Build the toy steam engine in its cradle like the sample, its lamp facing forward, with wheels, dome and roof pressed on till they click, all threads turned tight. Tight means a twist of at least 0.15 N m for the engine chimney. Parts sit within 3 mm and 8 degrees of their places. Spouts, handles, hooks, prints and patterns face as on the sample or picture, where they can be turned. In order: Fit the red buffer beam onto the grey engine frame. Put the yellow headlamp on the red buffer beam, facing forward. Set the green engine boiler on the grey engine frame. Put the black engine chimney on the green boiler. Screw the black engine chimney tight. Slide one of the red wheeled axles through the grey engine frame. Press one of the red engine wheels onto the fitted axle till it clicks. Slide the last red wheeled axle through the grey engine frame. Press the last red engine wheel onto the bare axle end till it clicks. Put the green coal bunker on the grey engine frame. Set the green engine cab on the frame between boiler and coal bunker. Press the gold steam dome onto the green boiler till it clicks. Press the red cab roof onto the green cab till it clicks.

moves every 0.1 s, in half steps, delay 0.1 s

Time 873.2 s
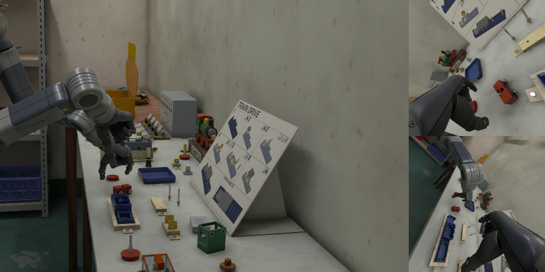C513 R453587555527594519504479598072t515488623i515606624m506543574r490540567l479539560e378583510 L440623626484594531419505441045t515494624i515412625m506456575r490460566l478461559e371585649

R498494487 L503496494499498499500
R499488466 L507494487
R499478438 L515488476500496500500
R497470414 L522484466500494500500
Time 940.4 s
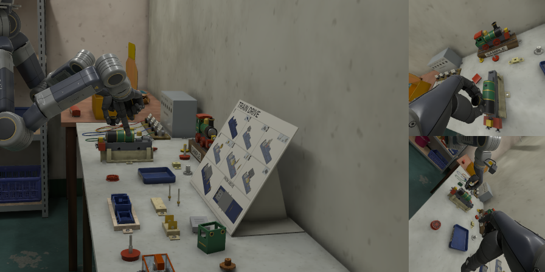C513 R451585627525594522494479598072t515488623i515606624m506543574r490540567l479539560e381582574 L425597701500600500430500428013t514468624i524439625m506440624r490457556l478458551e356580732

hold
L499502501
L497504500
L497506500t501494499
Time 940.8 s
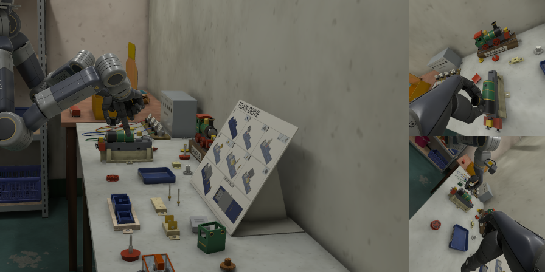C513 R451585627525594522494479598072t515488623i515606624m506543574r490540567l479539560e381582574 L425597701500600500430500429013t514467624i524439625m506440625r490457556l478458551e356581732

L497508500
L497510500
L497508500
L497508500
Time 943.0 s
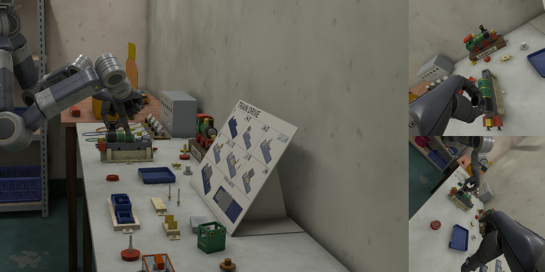C513 R451584627525594522494479598072t515488623i515606624m506543574r490540567l479539560e381582574 L424602701499600500415500447012t516467624i523439625m506441624r490457556l478458551e347583733

L499504501499610499500e450466572
L499502501499612499500
L499504501497610500500
L499504501499606501500
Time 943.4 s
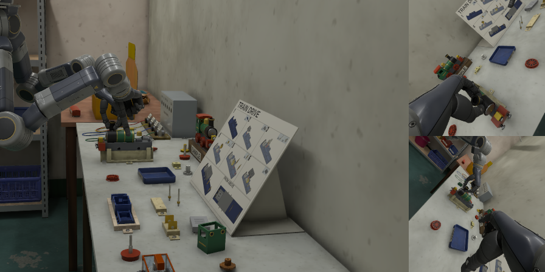C513 R450584627525594522494479598072t515488623i515606624m506543574r490540567l479539560e381582574 L424602701500600501403500524012t516467624i523439625m506441624r490457556l478458551e338576749

L499502501499606499500
L499504501499608499500
L499504501499608499500
L500502500500610500500
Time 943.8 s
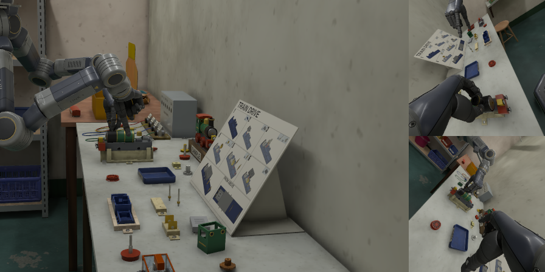C513 R451585627525594522494479598072t515488623i515606624m506543574r490540567l479539560e381582574 L425602702500600501451499587012t516466624i524439625m506440624r490457556l478458551e347562760

L500502500500612500500
L500502500499614501500t499492498
L499502499499614501500e604450456
L499502499500610500500
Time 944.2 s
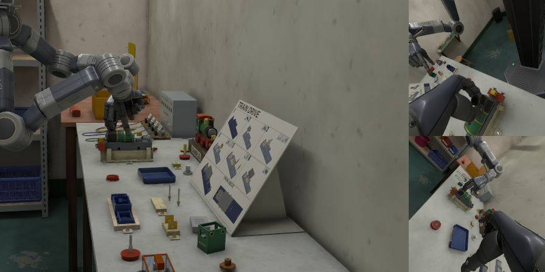C513 R451585627525594522494479598072t515488623i515606624m506543574r490540567l479539560e381582574 L425602702500600500522500598012t516466624i524438625m506440624r490457556l478458551e367553756

L499502499500596500500
L499502499500576500500e556468456
L499502501500546500500
L499502501500518500500
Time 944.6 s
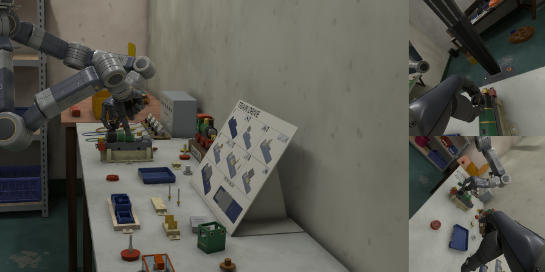C513 R451585627525594522494479598072t515488623i515606624m506543574r490540567l479539560e381582574 L425602701500600499586500551012t516466624i524438625m506440624r490457556l478458551e383545746

hold
hold
L499500501500500500500t498493497
hold
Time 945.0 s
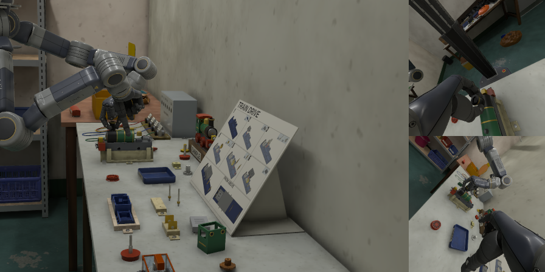C513 R450584627525594522494479598072t515488623i515606624m506543574r490540567l479539560e381582574 L425602701500600499590500544012t516466624i524438625m506440624r490457556l478458551e385544745

hold
hold
hold
hold
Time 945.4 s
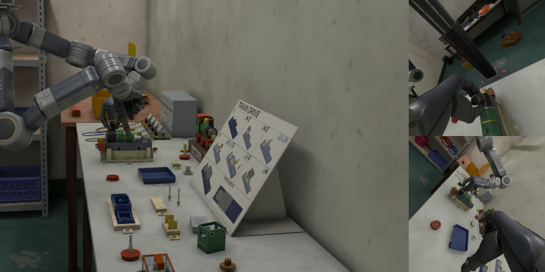C513 R451585627525594522494479598072t515488623i515606624m506543574r490540567l479539560e381582574 L425602701500600499590501544012t515466623i524438625m506439624r490457556l478458551e385544745

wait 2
L497500500501498499500t500494499i500503500
L497502500501492499500t500498500i500501500m500502500
L499502501500474500500t500501500i500499500m500499500
L499502501500450500500t500502500i500498500m500498500
L497502503500422500500t500503500i500497500m500497500e446528542
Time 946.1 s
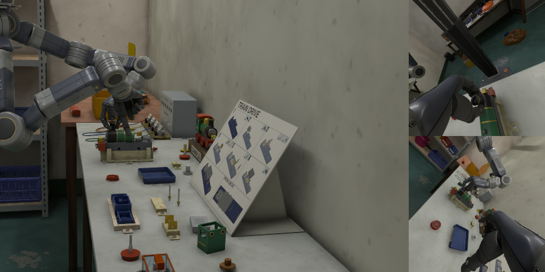C513 R451584627525594522494479598072t515488623i515606624m506543574r490540567l479539560e381582574 L425602701500600500585500552014t515467624i524438625m506439625r490457556l478458551e383545746

L496500501500398500500t500502500m500498500
L496498501499388499500
L496498501499388499500t500501500m500499500r500501501l500501501e399546539
L496498499500388500500t500502500i500499500m500498500r500502504l500500503
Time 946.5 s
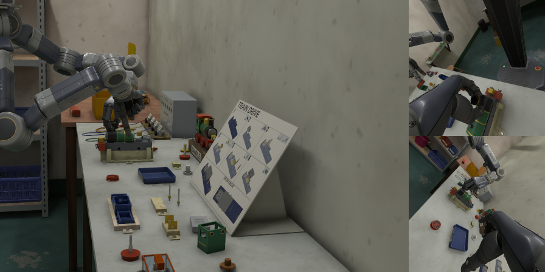C513 R451585627525594522494479598072t515488623i515606624m506543574r490540567l479539560e381582574 L425602702500600500530500595019t514470624i524435625m507436625r490457556l478458551e367554756

L496498499500390500500l500500503
L497498497500394500500r500501504l500500503e417538503
L497498497500396500500t501502500r500501504l501503504
L497498497500398500500r500501504l501502503
